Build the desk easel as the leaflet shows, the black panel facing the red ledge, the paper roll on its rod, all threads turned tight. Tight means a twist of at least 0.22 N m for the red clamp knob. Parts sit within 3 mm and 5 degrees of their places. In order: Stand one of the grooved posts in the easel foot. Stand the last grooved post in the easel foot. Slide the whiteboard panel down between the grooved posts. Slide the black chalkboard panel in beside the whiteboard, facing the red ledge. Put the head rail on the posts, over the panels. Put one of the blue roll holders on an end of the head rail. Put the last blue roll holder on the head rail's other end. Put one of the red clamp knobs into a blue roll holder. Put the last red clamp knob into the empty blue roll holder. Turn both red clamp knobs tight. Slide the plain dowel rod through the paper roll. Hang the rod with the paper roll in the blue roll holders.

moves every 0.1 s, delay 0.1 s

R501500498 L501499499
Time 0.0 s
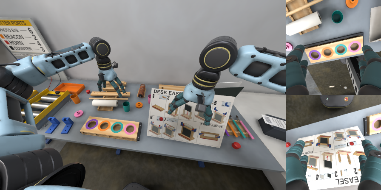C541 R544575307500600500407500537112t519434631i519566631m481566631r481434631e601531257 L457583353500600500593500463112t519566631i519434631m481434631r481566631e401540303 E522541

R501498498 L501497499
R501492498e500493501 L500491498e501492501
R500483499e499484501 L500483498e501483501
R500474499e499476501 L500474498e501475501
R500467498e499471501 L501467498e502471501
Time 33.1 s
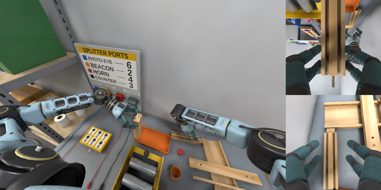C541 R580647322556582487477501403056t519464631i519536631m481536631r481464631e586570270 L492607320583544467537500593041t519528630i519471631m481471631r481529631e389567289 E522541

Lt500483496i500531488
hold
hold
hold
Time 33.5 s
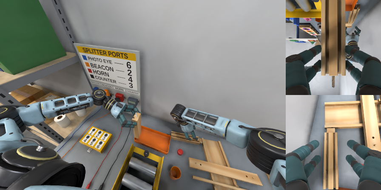C541 R579647322556582488477501403056t519464631i519536631m481536631r481464631e586570270 L491607321585542467536500593042t519529630i519471631m481471631r481529631e389567289 E522541

hold
R502500499 L501499498
R502500498 L502499497
R502500498
hold
R501500499
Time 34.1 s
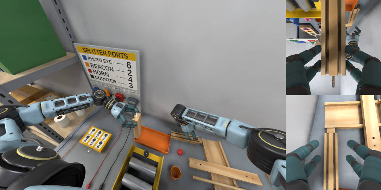C541 R580647322556582488477501403056t519464631i519536631m481536631r481464631e587570270 L491607321584542467536500593042t519529630i519471631m481471631r481529631e389567289 E522541

hold
hold
hold
B500504500
B500515501
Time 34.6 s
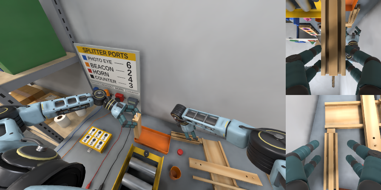C541 R580647322556582488477501403056t519464631i519536631m481536631r481464631e586570270 L491607321584542467536500593042t519529630i519471631m481471631r481529631e389567289 E522541

B500528502
B500536502
B500535502
B500524501
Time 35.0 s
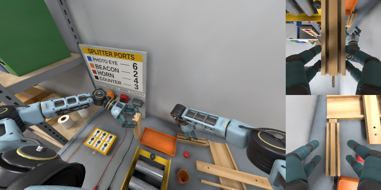C541 R579647322556582488477501403056t519464631i519536631m481536631r481464631e588570270 L491607321584542467536500593042t519529630i519471631m481471631r481529631e391567288 E521541

L503498497500500500500 B500510501
hold
hold
L501499499
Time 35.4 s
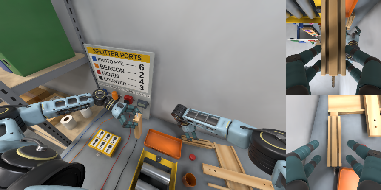C541 R581648322556582488477501403056t519464631i519536631m481536631r481464631e587570270 L492607320584542467536500593042t519529630i519471631m481471631r481529631e389567289 E522541

hold
hold
hold
hold
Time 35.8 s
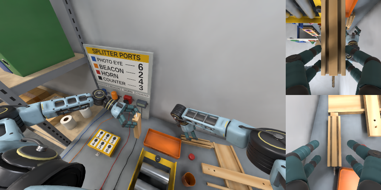C542 R580647322556582488477501403056t519464631i519536631m481536631r481464631e587570270 L491607321585542467536500593042t519529630i519471631m481471631r481529631e390567288 E522541

hold
hold
hold
R500507498
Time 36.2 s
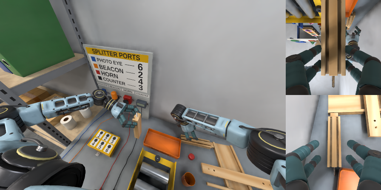C541 R580647322556582488477501403056t519464631i519536631m481536631r481464631e586570270 L491607321585542467536500593042t519529630i519471631m481471631r481529631e389567289 E522541

R501516498
R502526497
R503533497
R502536497
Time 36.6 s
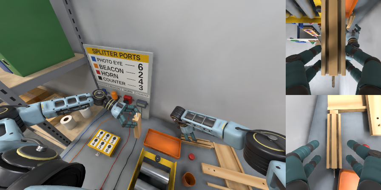C541 R580652322556582487477501403056t519464631i519536631m481536631r481464631e585572270 L491607321585542467536500593042t519529630i519471631m481471631r481529631e389567289 E522541

R502536497
R501532497
R500527497
R500520498
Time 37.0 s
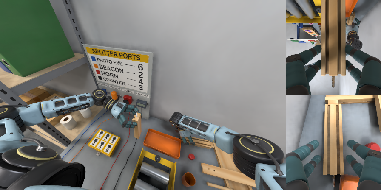C541 R581664321556582487477501403056t519464631i519536631m481536631r481464631e581579270 L491607321585542467536500593042t519529630i519471631m481471631r481529631e389567289 E522541

R500513499
R500508499
hold
hold
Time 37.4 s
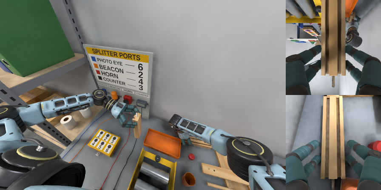C541 R580669321556582487477501403056t519464631i519536631m481536631r481464631e577582270 L491607321585542467536500593042t519529630i519471631m481471631r481529631e389567289 E522541

hold
hold
R502499498501501505500
R503499498502501510500
R504499498503500514500
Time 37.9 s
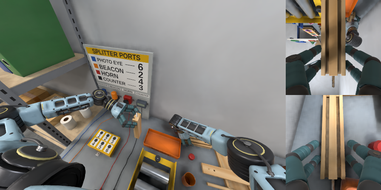C542 R581669321554583488477501403056t519464631i519536631m481536631r481464631e578582270 L491607321585542467536500593042t519529630i519471631m481471631r481529631e389567289 E522541

R504499498504500514500
R502499499503500510500
R501500499502500506500
hold
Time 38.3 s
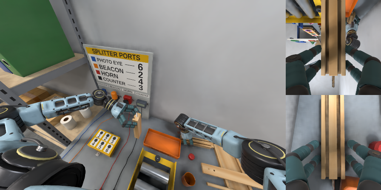C541 R581669321543590491477501403056t519464631i519536631m481536631r481464631e586580267 L491607321585542467536500593042t519529630i519471631m481471631r481529631e389567289 E522541

hold
hold
hold
R501499498t500505500i500495500m500495500r500505500
hold
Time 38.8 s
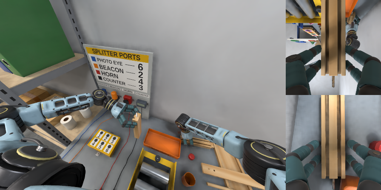C541 R581669321541591491477501403056t519464631i519536631m481536631r481464631e587580267 L491607321585542467536500593042t519529630i519471631m481471631r481529631e389567289 E522541

Rt500505500i500495500m500495500r500505500
Rt500505500i500495500m500495500r500505500
Rt500506499i500491498m500491498r500509498
Rt500516496i500476493m500475493r500524493
Rt500525491i500462484m500462484r500538484
Rt500526491i500461483m500461483r500539483
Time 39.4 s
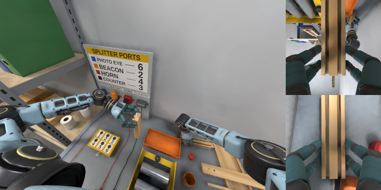C541 R581669321541591491477501403043t519471631i519529631m481530631r481470631e587580267 L491607321585542467536500593042t519529630i519471631m481471631r481529631e389567289 E522541

Rt500523493i500464485m500463485r500536485
R501497499t499518495i500467487m500466487r500533487
R502493498t499513497i500472490m500471489r500529489
R502481498t499510498i500478493m500476492r500525492
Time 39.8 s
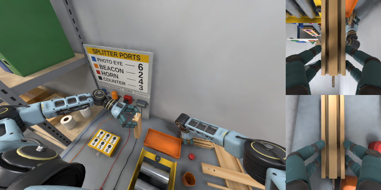C541 R581669321542590491477502403035t519476629i519527630m481528631r481471631e587580267 L491607321585542467536500593042t519529630i519471631m481471631r481529631e389567289 E522541

R505471497t500507499i500482495m500480494r500521494
R515470492t500505499i500488497m500483495r500519495
R529475485t500501500i500498500m500488497r500513497
R541484478t500499501i500502501m500492498r500510498
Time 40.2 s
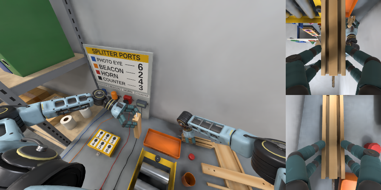C542 R583662321541591491477502403029t519477629i519522629m481529631r481470631e592576265 L491607321585542467536500593042t519529630i519471631m481471631r481529631e389567289 E522541

R549492474499501500500t500497501i500504501m500494499r500507499
R552497472t500496501i500503500m500496499r500505499
R553499472t500497501i500504501m500497500r500503500
R552499472t500498501
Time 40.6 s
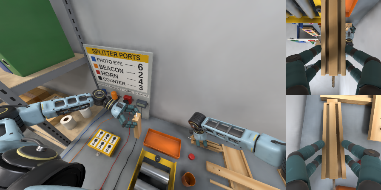C541 R596658314541591491476501403034t519474630i519525630m481530631r481470631e603571258 L491607321585542467536500593042t519529630i519471631m481471631r481529631e389567289 E522541

R538499479m500496500r500504500
Rm500495500r500505499
Rr500506499
Rm500494500
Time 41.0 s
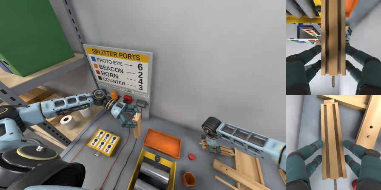C541 R609658307541591491476501403038t519472631i519527631m481531631r481469631e611570250 L491607321585542467536500593042t519529630i519471631m481471631r481529631e389567289 E522541

Rm500493499r500507499
hold
R500500499m500492499r500508499
R499502499500500499500
R497505499500500497500m500491498r500509499
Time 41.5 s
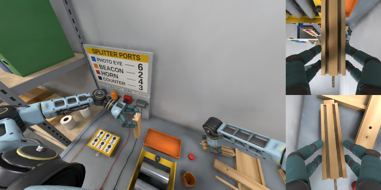C541 R610658306541591490476500403039t519472631i519527631m481530632r481470631e611570250 L491607321585542467536500593042t519529630i519471631m481471631r481529631e389567289 E522541

R495509499499500495500
R493513500499500493500r500510499
R492516500499500491500m500491498r500511498
R492516500499500491500m500490498
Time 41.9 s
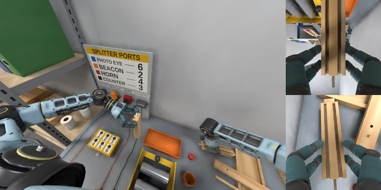C541 R609661307545589489476501403039t519472631i519527631m481530632r481470632e609571252 L491607321585542467536500593042t519529630i519471631m481471631r481529631e389567289 E522541

R493515500499500491500r500511498
R495514500499500492500m500489498r500512498
R496511500499500494500m500489497r500512497
R497509499499500495500m500488497
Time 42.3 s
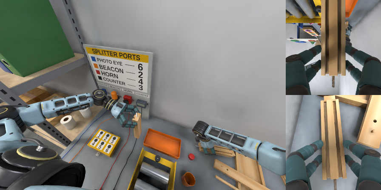C541 R607665307553584488476502403039t519472631i519527631m481530632r481470632e603575256 L491607321585542467536500593042t519529630i519471631m481471631r481529631e389567289 E522541

Rr500513497
Rm500487497
Rr500513497
Rm500486497
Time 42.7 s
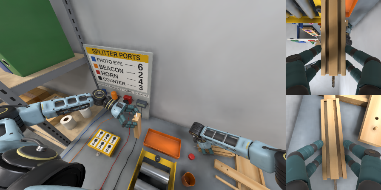C541 R606668307557581487476502403039t519472631i519527631m481530631r481471631e601577258 L491607321585542467536500593042t519529630i519471631m481471631r481529631e389567289 E522541

Rr500514497
Rm500485497
R500500499t500492500i500509500m500494498r500505498
Rm500495498r500504498
Rm500496498r500503498
Rm500497499r500502499
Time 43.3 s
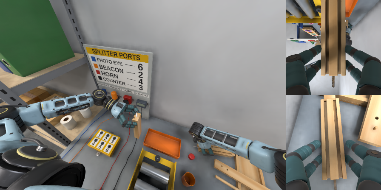C541 R606668307557581487476502403052t519466631i519534631m481530631r481470631e600577258 L491607321585542467536500593042t519529630i519471631m481471631r481529631e389567289 E522541

Rt500499500m500498499r500501499
Rm500499500r500501500
R501500499501500502500m500500499r500500499
R501500498502498508500m500501500r500499500
R503501498503497515500m500501500r500498500
R504503498504496522500m500503501r500498501
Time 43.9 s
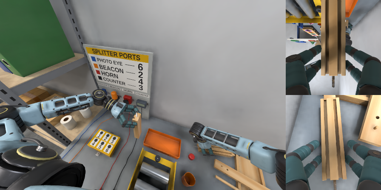C541 R606668307555582488477502403055t519464631i519536631m481531630r481468630e601577257 L491607321585542467536500593042t519529630i519471631m481471631r481529631e389567289 E522541

R505504498504496525500m500504501r500497501
R504504499504496523500r500497501
R504503499504497518500
hold
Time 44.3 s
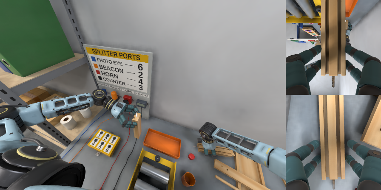C541 R607670307537593493480500402055t519464631i519536631m481534631r481466631e608575250 L491607321585542467536500593042t519529630i519471631m481471631r481529631e389567289 E522541

Rm500501500
hold
R500499499500499501500
hold
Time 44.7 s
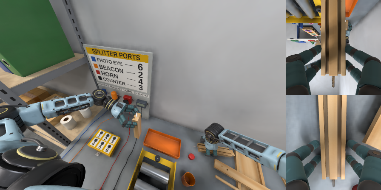C541 R607670307526597496482501402055t519464631i519536631m481535631r481465631e611575247 L491607321585542467536500593042t519529630i519471631m481471631r481529631e389567289 E522541

hold
hold
Rt500505500i500495500m500495500r500505500
hold
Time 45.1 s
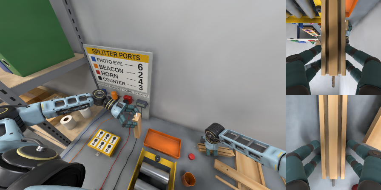C541 R607670307525597496483500402055t519464631i519536631m481536631r481465631e611575247 L491607321585542467536500593042t519529630i519471631m481471631r481529631e389567289 E522541

Rt500505500i500495500m500495500r500505500
Rt500505500i500495500m500495500r500505500
Rt500507499i500489498m500489498r500511498
Rt500517495i500473492m500473492r500527492
Rt500527490i500460483m500460483r500539483
Rt500524492i500463485m500464485r500536485
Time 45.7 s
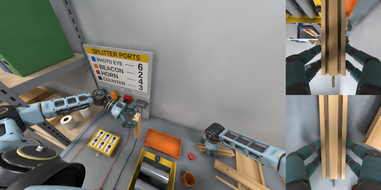C541 R607670307525597496483500402043t519471631i519530631m481530631r481471631e611575247 L491607321585542467536500593042t519529630i519471631m481471631r481529631e389567289 E522541

Rt500521493i500466487m500467487r500532487
Rt500518494i500469489m500469489r500529489
Rt500517495i500471490m500471490r500527490
Ri500472491m500472491r500527491
Ri500472490
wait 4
R499499499
hold
hold
R499499498
Lm500531488
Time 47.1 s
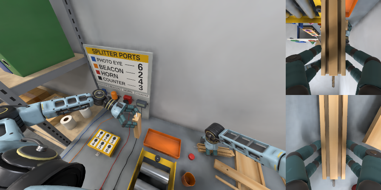C541 R607670307525597496483500402042t519472630i519530631m481530631r481472631e611575247 L491607321585542467536500593042t519529630i519471631m481471631r481529631e389567289 E522541

hold
R500499499
hold
R499497499
R499492499
R499483499
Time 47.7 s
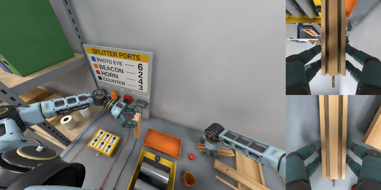C541 R607670307525597496483500402042t519472630i519530631m481530631r481472631e611575247 L491607321585542467536500593042t519529630i519471631m481471631r481529631e389567289 E522541

R499473499
R506468497500503500500
R515469493500505500500
R530477487500510500500
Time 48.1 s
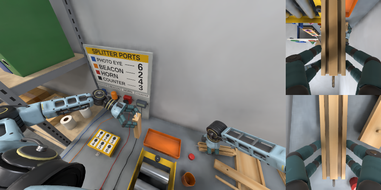C541 R607663307525597496482501402042t519472630i519530631m481530631r481472631e613572246 L491607321585542467536500593042t519529630i519471631m481471631r481529631e389567289 E522541

R542487482500513500500
R551494479500516500500
R555498478500517500500
R557499477500518500500
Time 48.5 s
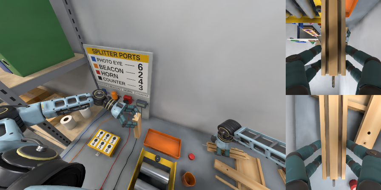C541 R618658302524597493470501405042t519472630i519530631m481530631r481472631e617569239 L491607321585542467536500593042t519529630i519471631m481471631r481529631e389567289 E522541

R557500477500518499500e506498487
R552502478500517499500e504499492
R546506480499514499500
R532509486500510499500
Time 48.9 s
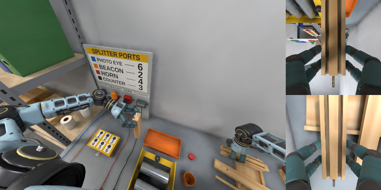C541 R636658295522597488452500412042t519472630i519530631m481530631r481472631e619568234 L491607321585542467536500593042t519529630i519471631m481471631r481529631e388567289 E522541

R518511492t500516496m500472490r500526491
R507508496
R502505498500501500500
R500501499
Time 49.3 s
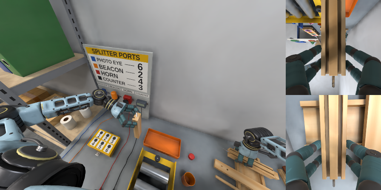C541 R644661292521597486444500417042t519472630i519530631m481530631r481472631e619569234 L491607321585542467536500593042t519529630i519471631m481471631r481529631e388567289 E522541

hold
R500499499500500499500
hold
hold
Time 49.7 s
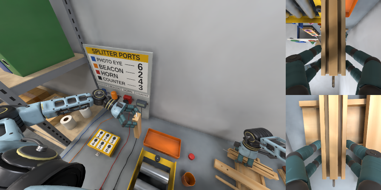C541 R644662292521597486444500417042t519471630i519530631m481529631r481471631e619570234 L491607321585542467536500593042t519529630i519471631m481471631r481529631e388567289 E522541

R499501499
R499503499
R499506499
R499507499
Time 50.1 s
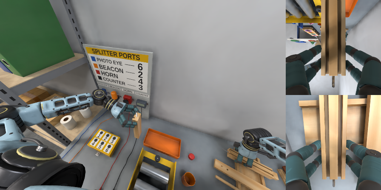C541 R644663292521597486444501417042t519471630i519530631m481529631r481471631e619570234 L491607321585542467536500593042t519529630i519471631m481471631r481529631e388567289 E522541

R499507499
R499506499
hold
hold
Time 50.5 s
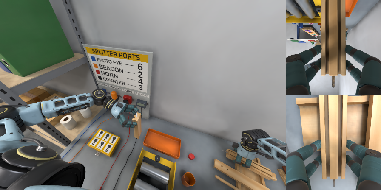C541 R644665292521597486444500417042t519471630i519530631m481529631r481471631e618571235 L491607321585542467536500593042t519529630i519471631m481471631r481529631e388567289 E522541

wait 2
Rt500508498i500485496m500485496r500514496
Rt500501500i500501500m500501500r500501500
Rt500498500i500502500m500502500r500498500
Rt500496500i500504500m500504500r500496500
Rt500494500i500505500m500505500r500494500
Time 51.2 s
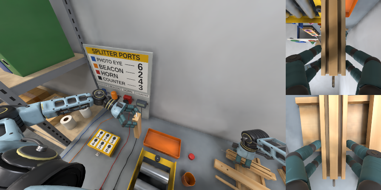C541 R644665292522597486444501417046t519469631i519532631m481532631r481469631e618572236 L491607321585542467536500593042t519529630i519471631m481471631r481529631e388567289 E522541

R500500499500500501500r500494500
R501502499503500505500r500497500
R502505498506500509500i500501500m500501500
R503509496509500515500
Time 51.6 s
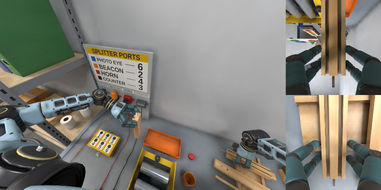C541 R644666292519597487444500417056t519464631i519536631m481536631r481464631e618572235 L491607321585542467536500593042t519529630i519471631m481471631r481529631e389567289 E522541

R504511496512500518500
R500508499510499515500
R494504503507498509500
R487501506503496504500
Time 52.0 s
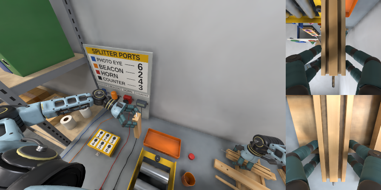C541 R644669292502600498444499417056t519464631i519536631m481536631r481464631e619574232 L491607321585542467536500593042t519529630i519471631m481471631r481529631e388567289 E522541

R482500508501494502500
R478499509501492501500
R476499509501491500500
R476499508501491500500
